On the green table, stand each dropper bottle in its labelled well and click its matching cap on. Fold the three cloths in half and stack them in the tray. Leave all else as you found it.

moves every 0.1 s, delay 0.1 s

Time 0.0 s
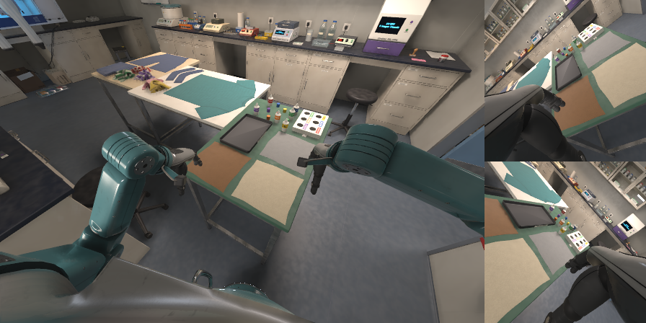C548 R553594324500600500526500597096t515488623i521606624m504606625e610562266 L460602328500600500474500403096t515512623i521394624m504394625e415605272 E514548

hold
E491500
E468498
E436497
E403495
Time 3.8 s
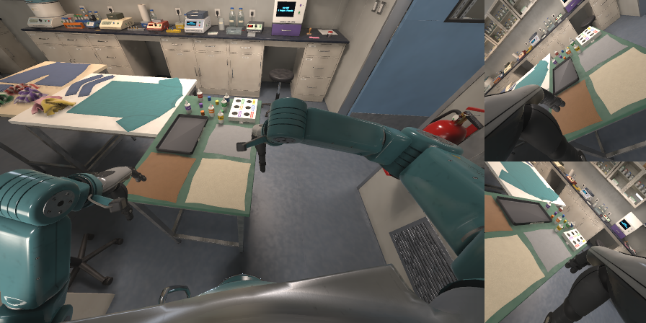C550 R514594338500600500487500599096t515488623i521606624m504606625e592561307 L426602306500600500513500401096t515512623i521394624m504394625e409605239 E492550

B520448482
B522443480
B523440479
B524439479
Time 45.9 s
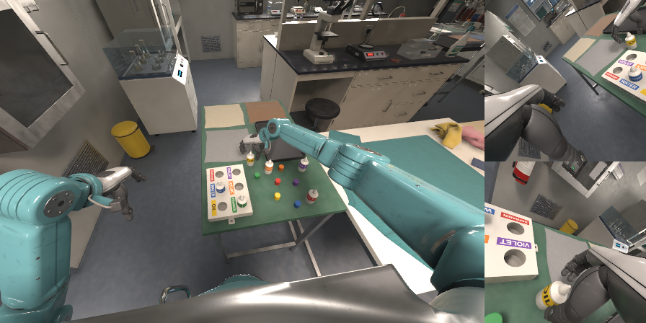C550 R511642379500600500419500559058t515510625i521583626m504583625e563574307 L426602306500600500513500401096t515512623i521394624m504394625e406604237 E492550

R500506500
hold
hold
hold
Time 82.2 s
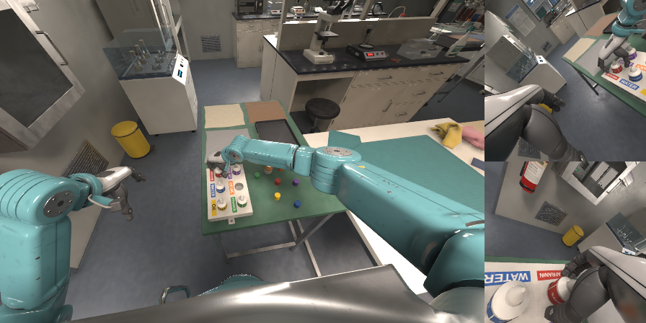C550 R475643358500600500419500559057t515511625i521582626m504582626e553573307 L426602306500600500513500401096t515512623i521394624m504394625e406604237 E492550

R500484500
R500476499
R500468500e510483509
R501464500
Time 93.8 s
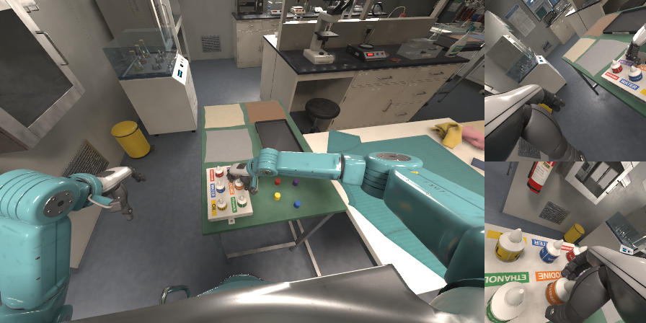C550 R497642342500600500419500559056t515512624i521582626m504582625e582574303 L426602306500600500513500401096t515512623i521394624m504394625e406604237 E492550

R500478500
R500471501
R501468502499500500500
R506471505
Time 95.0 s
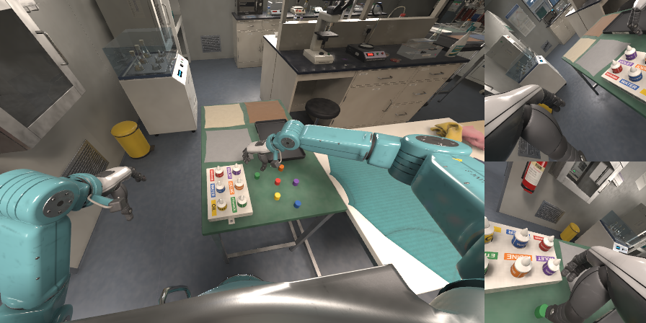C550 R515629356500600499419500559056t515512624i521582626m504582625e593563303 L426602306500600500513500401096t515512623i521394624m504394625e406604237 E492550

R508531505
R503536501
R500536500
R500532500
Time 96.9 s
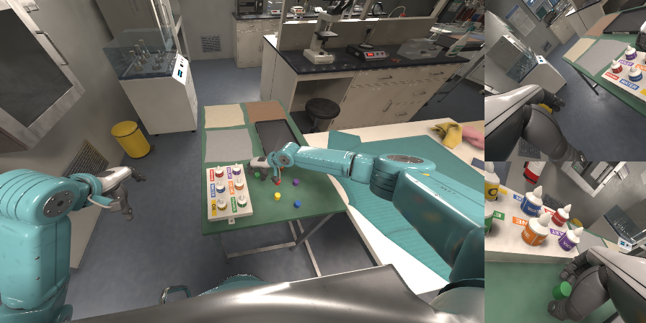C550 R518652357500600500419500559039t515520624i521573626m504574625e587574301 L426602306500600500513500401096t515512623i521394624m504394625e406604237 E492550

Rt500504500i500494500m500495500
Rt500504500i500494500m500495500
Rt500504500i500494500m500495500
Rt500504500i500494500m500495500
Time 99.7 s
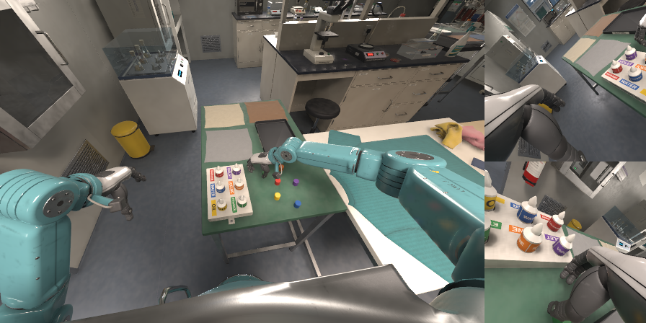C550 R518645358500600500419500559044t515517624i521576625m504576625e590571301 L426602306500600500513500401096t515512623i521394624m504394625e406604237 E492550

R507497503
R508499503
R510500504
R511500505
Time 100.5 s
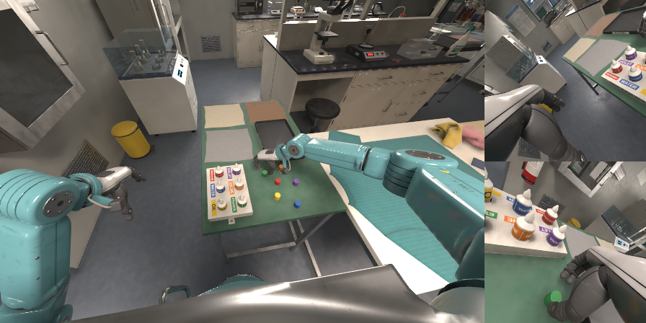C550 R526644361500600500419500559044t515517624i521576625m504576625e593570300 L426602306500600500513500401096t515512623i521394624m504394625e406604237 E492550

hold
hold
hold
R500502500
R500505500
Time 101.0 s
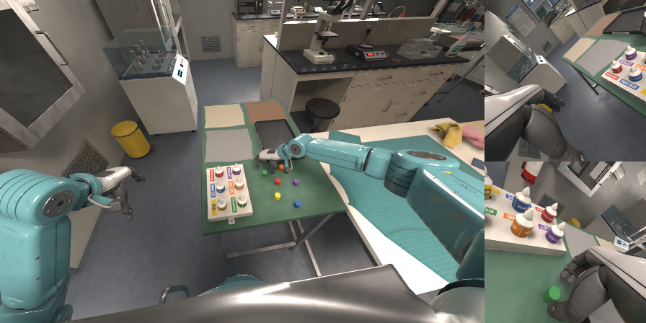C550 R527645361500600500419500559044t515517624i521576625m504576625e593570300 L426602306500600500513500401096t515512623i521394624m504394625e406604237 E492550

R500508500
R500510500501500500500
R499511500
R500511500
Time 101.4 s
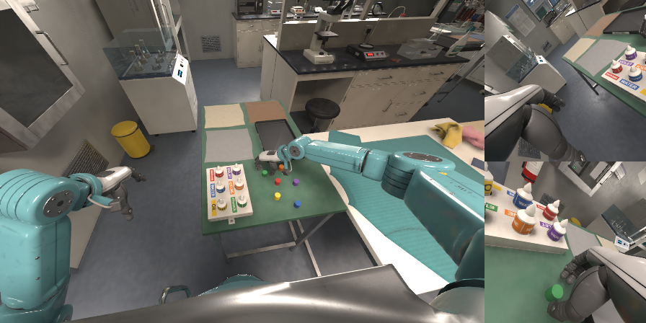C550 R527648361500600500419500559044t515517624i521576625m504576625e591572300 L426602306500600500513500401096t515512623i521394624m504394625e406604237 E492550

R500509500
R500507500
hold
hold
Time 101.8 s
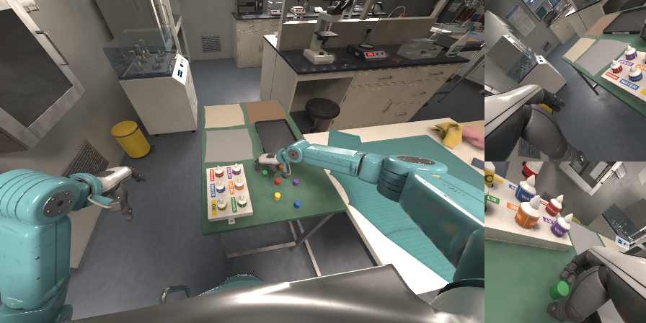C550 R527652361500600500419500559044t515517624i521576625m504576625e590573299 L426602306500600500513500401096t515512623i521394624m504394625e406604237 E492550

hold
Rt500505500i500496500m500495500
hold
Rt500505500i500496500
Rt500504500i500496500m500495500
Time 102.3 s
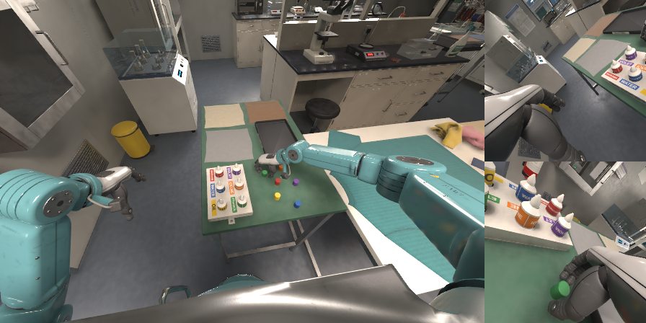C550 R527652361500600500419500559036t515521624i521573625m504572625e590573299 L426602306500600500513500401096t515512623i521394624m504394625e406604237 E492550

Rt500503500i500496500
Rt500503500i500496500m500495500
Rt500503500i500496500m500495500
Rt500504500i500496500m500495500
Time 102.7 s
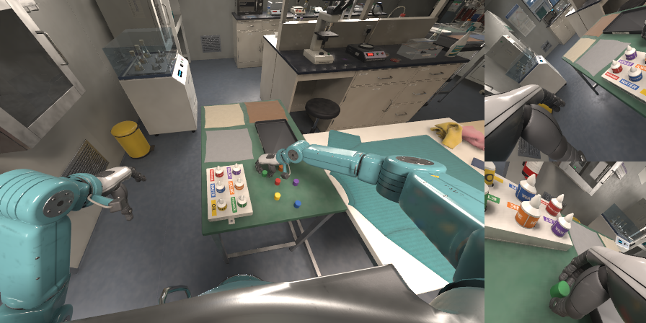C550 R527652361500600500419500559028t515525624i521568625m504567625e590573299 L426602306500600500513500401096t515512623i521394624m504394625e406604237 E492550

Ri500496500m500495500
Rt500504500i500496500m500495500
Rt500504500i500496500m500495500
Rt500504500i500496500m500495500
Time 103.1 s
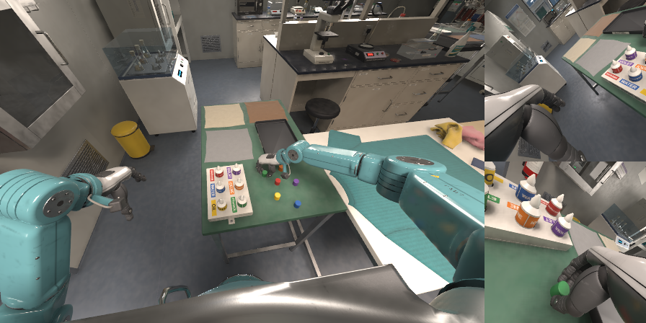C550 R527652361500600500419500559019t515528624i521564625m504561625e590573299 L426602306500600500513500401096t515512623i521394624m504394625e406604237 E492550

Rt500501500i499500500m500499500
Rt500505499i500498499
Rt501509497i500496498m500499498
Rt501510497i500494498m500497498
Rm500496499
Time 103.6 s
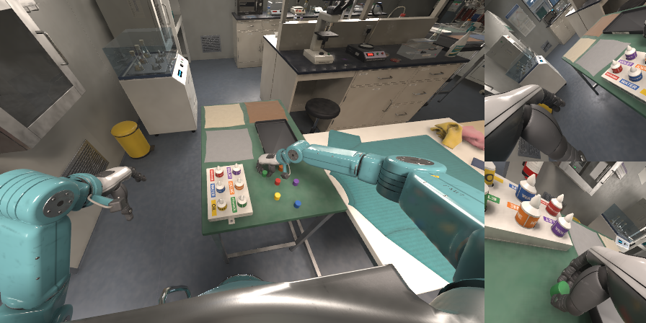C550 R527652361500600500419500559016t516530624i521563625m504560625e590573299 L426602306500600500513500401096t515512623i521394624m504394625e406604237 E492550

Rt500508498i500493499m500496499
hold
hold
hold
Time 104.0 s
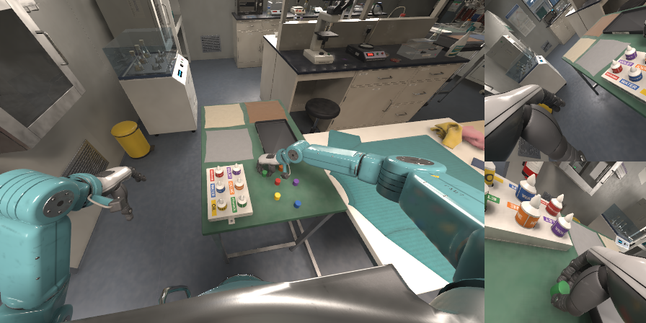C550 R527651361500600500419500559016t515530624i522562626m504559625e590573300 L426602306500600500513500401096t515512623i521394624m504394625e406604237 E492550

R500497500
R500492500
R500483500
R501475500e510484503
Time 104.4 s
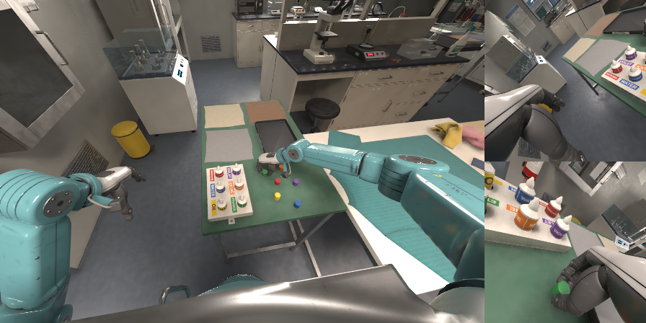C550 R527648361500600500419500559016t515530624i522562626m504559625e592572300 L426602306500600500513500401096t515512623i521394624m504394625e406604237 E492550

R501465500
R499458500
R499456499499499500500
R498458497
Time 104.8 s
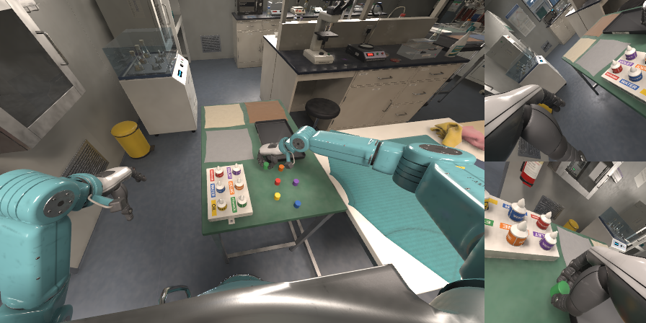C550 R527632361500600500419500559016t515530624i522562626m504559625e597564301 L426602306500600500513500401096t515512623i521394624m504394625e406604237 E492550

R493466490
R487476481
R481487471
R477495465
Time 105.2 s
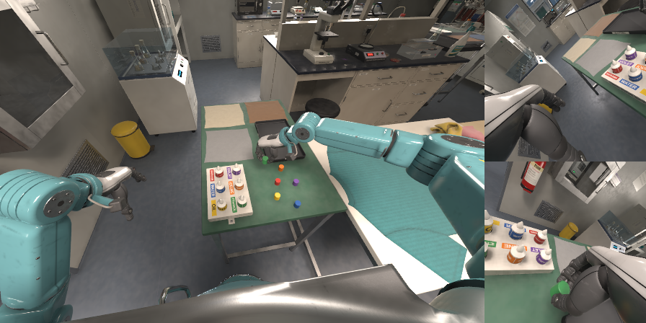C550 R522621354500600500419500558016t515530624i522562626m504559625e600560300 L426602306500600500513500401096t515512623i521394624m504394625e406604237 E492550

R474500461
R473500460e495505502
R473500460
R474500461
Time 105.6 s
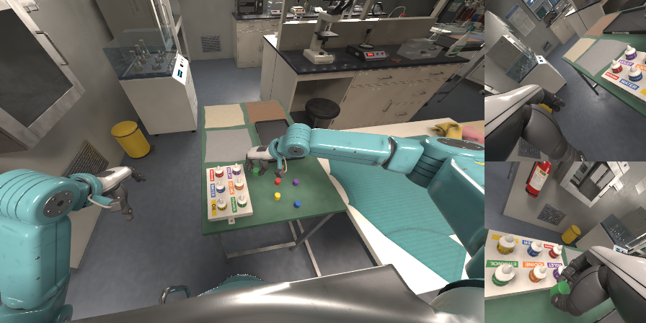C550 R511620338500600500419500558016t515530624i522562626m504559625e599562300 L426601306500600500513500401096t515512623i521394624m504394625e406604237 E492550

R475502463
R477503466
R484508475
R491513485
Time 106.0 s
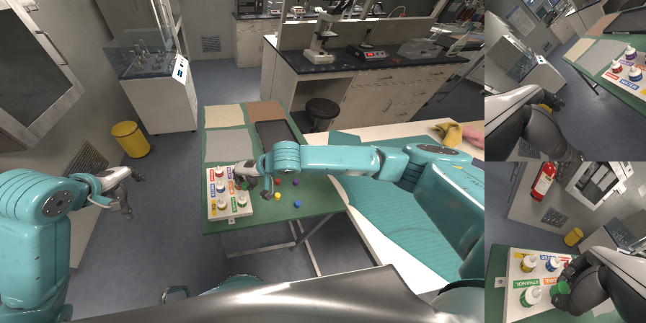C550 R502622324500600500419500558016t515530624i522562626m504559625e594567301 L426601306500600500513500401096t515512623i521394624m504394625e406604237 E492550

R496514493
R499510498
R500505500
hold
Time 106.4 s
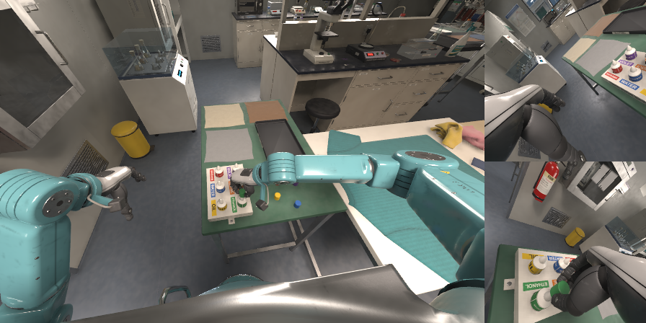C550 R500626322500600500419500558016t515530624i522562626m504559625e593570300 L426601306500600500513500401096t515512623i521394624m504394625e406604237 E492550

hold
R500501500
R500502500
R500503500
R499504500
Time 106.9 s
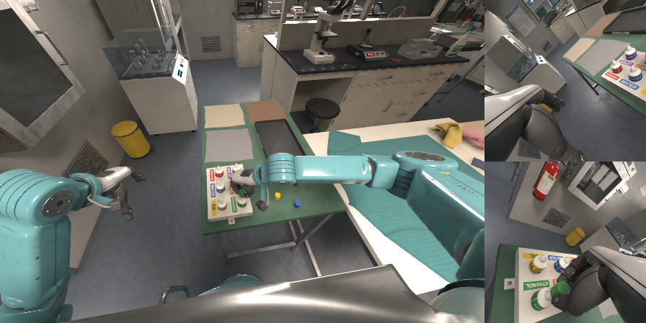C550 R500627322500600500419500558016t515530624i522562626m504559625e593570300 L426601306500600500513500401096t515512623i521394624m504394625e406604237 E492550

R499505500500501500500
R500505500
R500504500t501508498i499493497
R500504500
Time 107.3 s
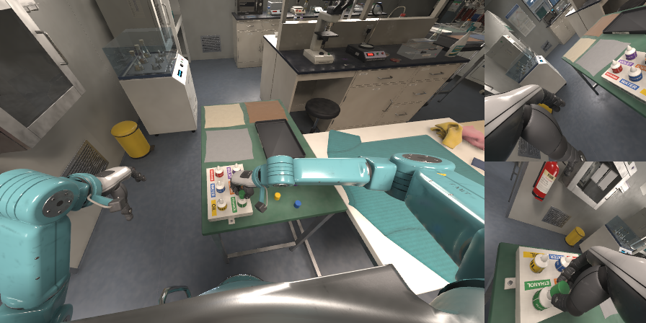C550 R500629322500600500419500559016t515530624i522562625m504559625e592572299 L426601306500600500513500401096t515512623i521394624m504394625e406604237 E492550

R500504500
R500505500t501506499i499496499m501498499
R500505500
R500505500
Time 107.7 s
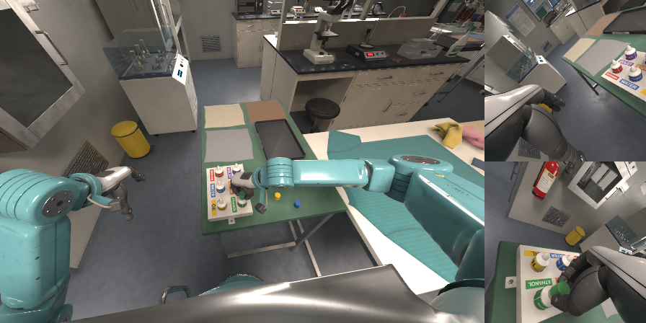C550 R500631322500600500419500559017t515529624i521562625m504559625e592573299 L426601306500600500513500401096t515512623i521394624m504394625e406604237 E492550

R500504500
R500504500
R500505500
R500505500t501507498
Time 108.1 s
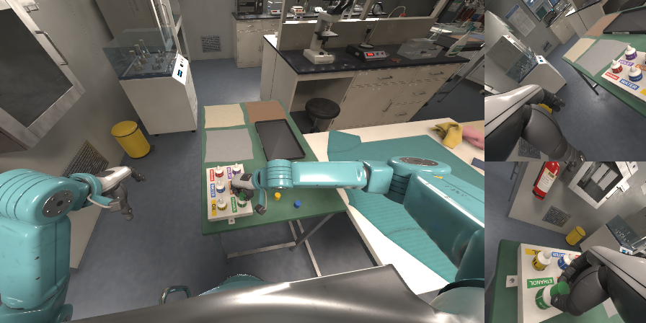C550 R500633322500600500419500559017t515529624i521562625m505559625e592574298 L426601306500600500513500401096t515512623i521394624m504394625e406604237 E492550

R500504500
R500504500t501508498
R500505500i500495498
R500500500t501509498i500494498
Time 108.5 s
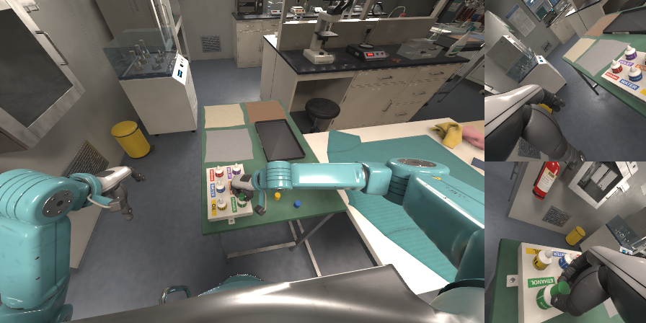C550 R500634323500600500419500559016t516529624i521562625m505559625e592574298 L426601306500600500513500401096t515512623i521394624m504394625e406604237 E492550

hold
hold
hold
hold
hold
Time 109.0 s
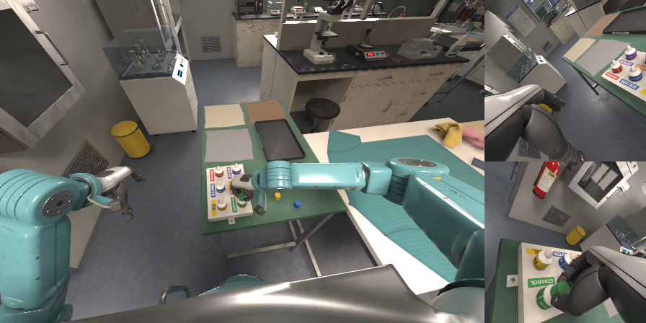C550 R500633322500600500419500559016t516529624i521562625m505559625e592574298 L426601306500600500513500401096t515512623i521394624m504394625e406604237 E492550

R501502500t501514497i499492498m500496499
R501504500t502521494i499488496m500494498
R500506500i499487495
R500506500t502521493i499486495m500493497
R501507500
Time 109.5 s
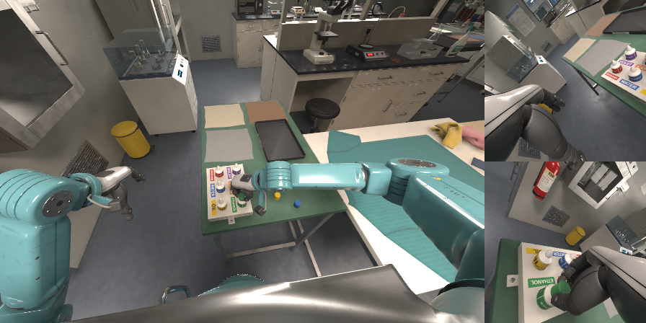C550 R500634323500600500419499559014t516530624i521561625m504558625e592574298 L426601306500600500513500401096t515512623i521394624m504394625e406604237 E492550

R501507500500500499500i499487496
R501507500
R500507500
hold
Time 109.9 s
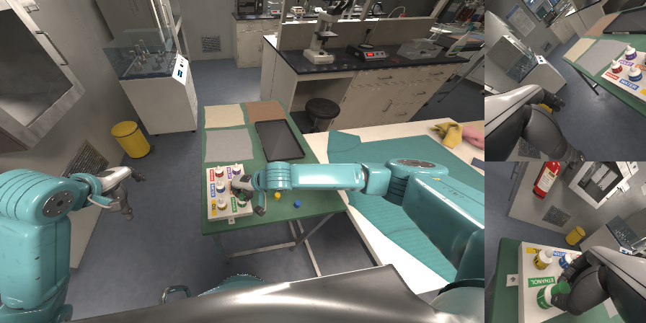C550 R500634323500600501419500559014t516530624i521561625m504558624e591574298 L426601306500600500513500401096t515512623i521394624m504394625e406604237 E492550

R501508500
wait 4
R501506500
R501505500
R501503500
R501502500
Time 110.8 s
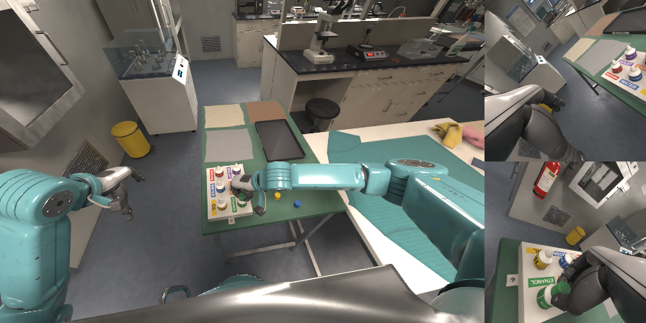C550 R500634322500600500419500559014t516530624i521561625m504558625e592574298 L426601306500600500513500401096t515512623i521394624m504394625e406604237 E492550

R501501500
hold
R500501500
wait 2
R500499500t501521493m501494498
R500498500
R500497500
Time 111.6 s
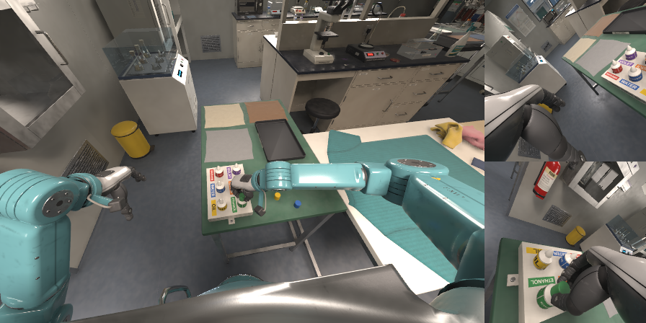C550 R500633322500600500419500559015t515530624i521561625m504558625e592574298 L426601306500600500513500401096t515512623i521394624m504394625e406604237 E492550

R500496500
hold
hold
hold
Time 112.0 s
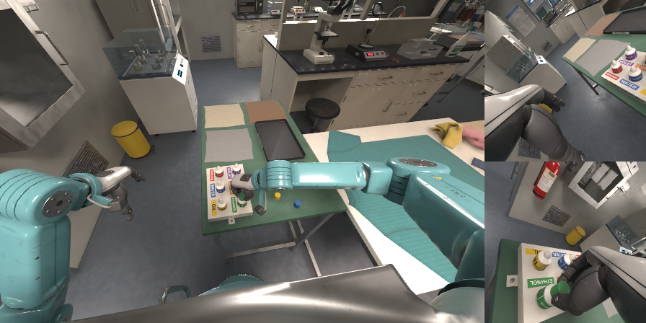C550 R500633322500600500419500559015t515530624i521561625m505558625e592574298 L426601306500600500513500401096t515512623i521394624m504394625e406604237 E492550

R500501501
R500502500
R500503500
hold
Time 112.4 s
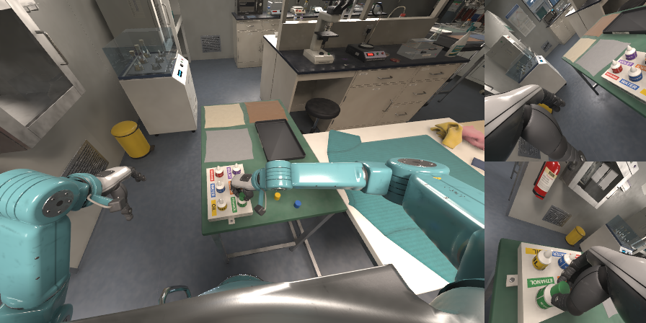C550 R500633322500600500419500559015t515530624i521561625m505558625e592574298 L426601306500600500513500401096t515512623i521394624m504394625e406604237 E492550

R500501500
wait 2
Rt500511497i500493498m500497499
Rt501500500i500499500m500499500
Rt500499500i500501500m500501500
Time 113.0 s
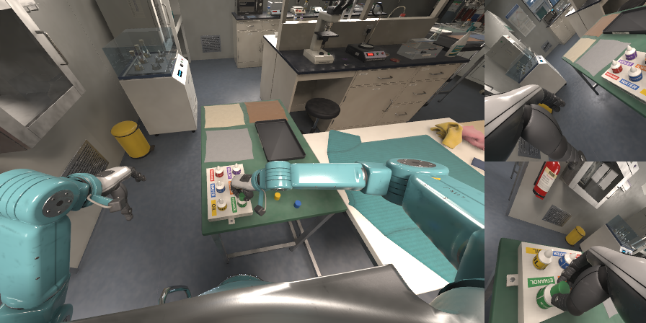C550 R500634322500600500419500559015t515530624i521562625m505559626e592574298 L426601306500600500513500401096t515512623i521394624m504394625e406604237 E492550

Rt500499500i500502500m500502500
Rt500499500i500502500m500503500
Rt500498500i500503500m500503500
Rt500492500i500508500m500512500
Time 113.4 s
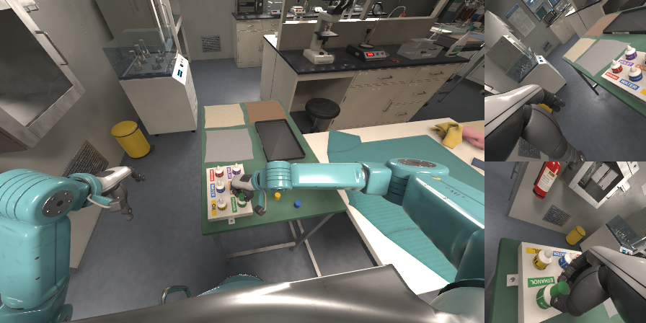C550 R500633322500600500419500559020t515527625i521564626m504561626e592574298 L426601306500600500513500401096t515512623i521394624m504394625e406604237 E492550

Rt500488500i500512500m500515500
Rt500491500
Rt500496500
hold
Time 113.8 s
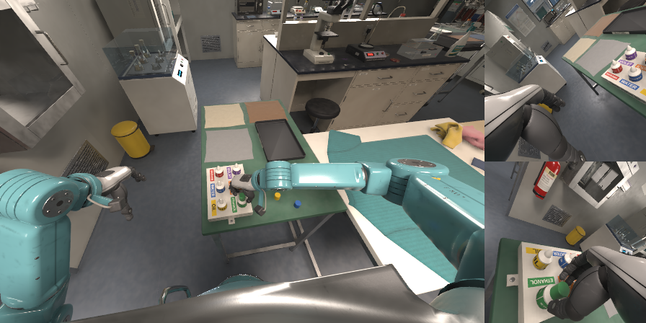C550 R500633322500600500419500559043t515517625i521575626m504576626e592574298 L426601306500600500513500401096t515512623i521394624m504394625e406604237 E492550

hold
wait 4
R500497500
R500492500
R501484500
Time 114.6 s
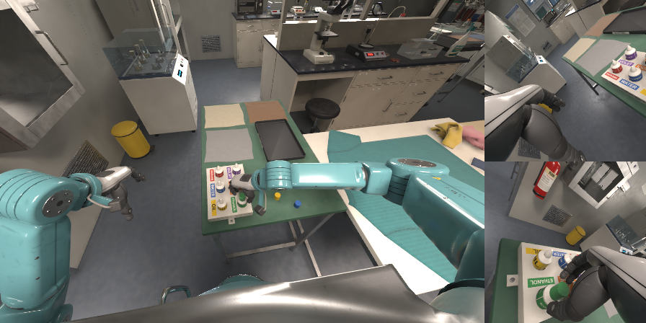C550 R500632322500600500419500559044t515517625i521576626m504577626e592574299 L426601306500600500513500401096t515512623i521394624m504394625e406604237 E492550

R503479501
R510479502
R518482505
R528490508499500501500
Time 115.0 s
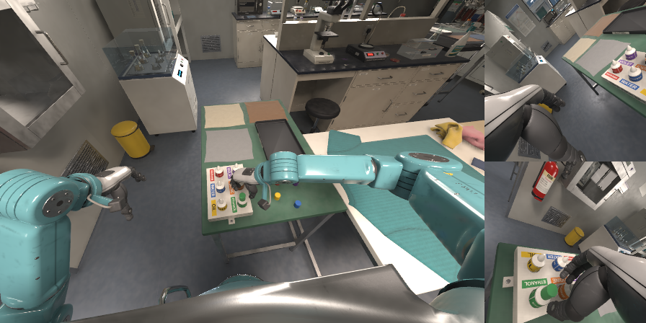C550 R504624323500600500419500559044t515517625i521576626m504577626e596569299 L426601306500600500513500401096t515512623i521394624m504394625e406604237 E492550

R535498509
R539503510
R540504511e528484484
R540505511e526483484
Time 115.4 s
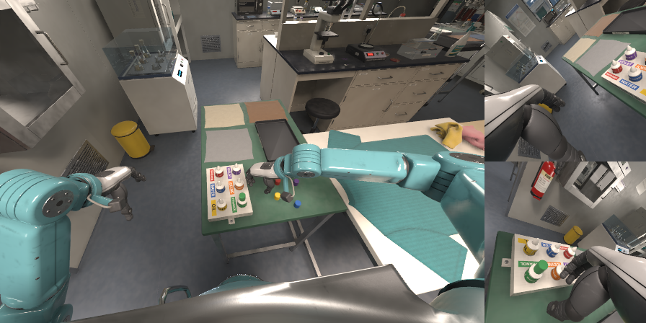C550 R520624327499600500419500559044t515517625i521576626m504577626e608563292 L426601306500600500513500401096t515512623i521394624m504394625e406604237 E492550

R539505511
R536509509
R530513508
R520523505
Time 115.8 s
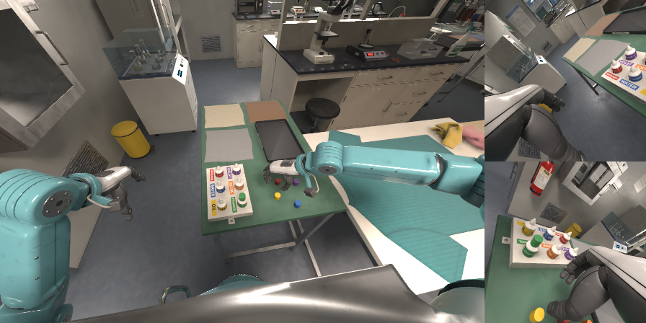C550 R534627331499600500419500559044t515517625i521576626m504577626e616559286 L426601306500600500513500401096t515512623i521394624m504394625e406604237 E492550

R511532503
R504538501
R501539500
R500535500
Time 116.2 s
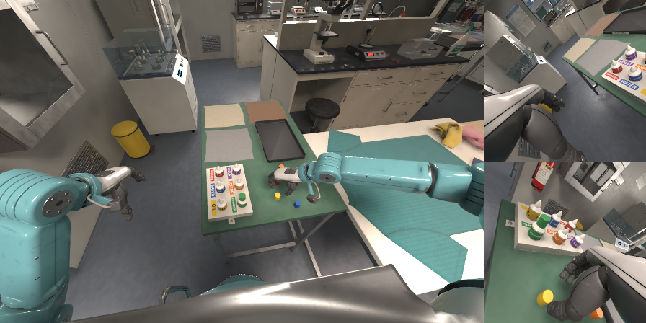C550 R537642332499600499419500559044t515517625i521576626m504577626e614564285 L426601306500600500513500401096t515512623i521394624m504394625e406604237 E492550

R500529500
R500520500
R500512500
R500506500
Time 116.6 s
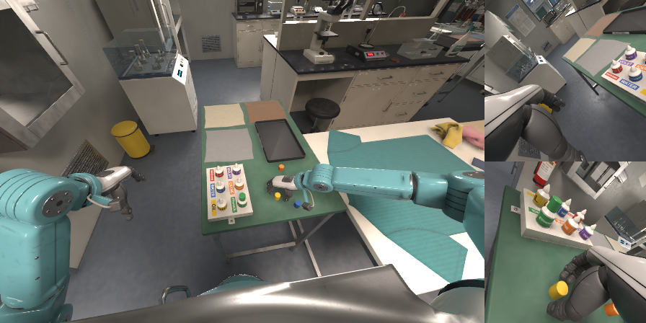C550 R537651332499600500419500559044t515517625i521576626m504577626e612569285 L426601306500600500513500401096t515512623i521394624m504394625e406604237 E492550

R500502500
hold
hold
Rt500507500i500494500m500494500
hold
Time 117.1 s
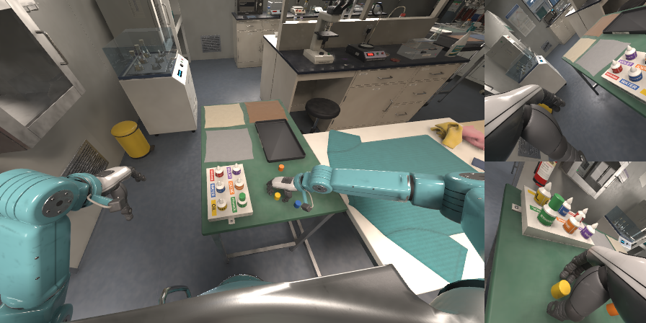C550 R537652332499600500419500559042t515518625i521575626m504575626e612569285 L426601306500600500513500401096t515512623i521394624m504394625e406604237 E492550

Rt500507500i500494500m500494500
Rt500505500i500494500m500494500
Rt500505500i500494500m500494500
Rt500505500i500494500m500494500
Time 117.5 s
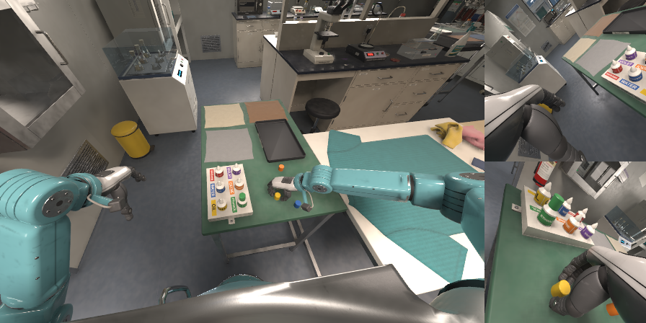C550 R537652332499600500419500559026t515526625i521567626m504567626e612569285 L426601306500600500513500401096t515512623i521394624m504394625e406604237 E492550

Rt500505500i500494500m500494500
Rt500505500i500494500m500494500
Rt500500499i500499500m500494500
Rt500500499
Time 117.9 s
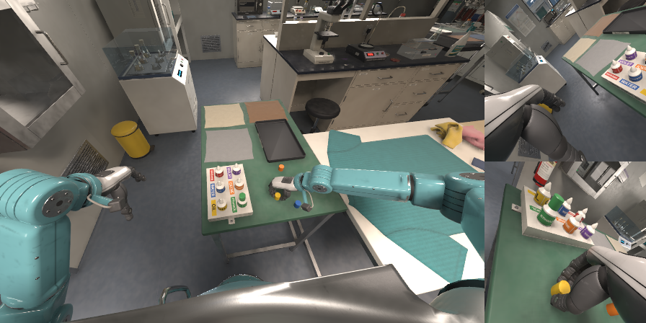C550 R537651332499600500419500559018t515529625i521563626m504561626e612569285 L426601306500600500513500401096t515512623i521394624m504394625e406604237 E492550

Rt500507498i500495498m500499498
Rt500512498i499492498m500499498
Rt500510498i499494498
hold
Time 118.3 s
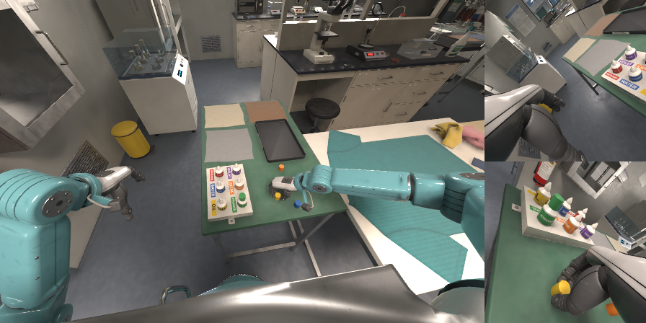C550 R538652332499600500419500559017t515530625i521562626m504561625e612569285 L426601306500600500513500401096t515512623i521394624m504394625e406604237 E492550

Ri500494498
hold
hold
R500497500
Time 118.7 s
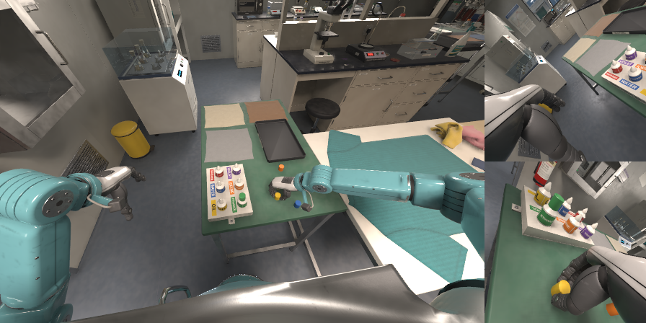C550 R538652332499600500419500559016t515530624i521562626m504561625e612569285 L426601306500600500513500401096t515512623i521394624m504394625e406604237 E492550

R500492500
R500484500
R499478500
R500470500e508483501
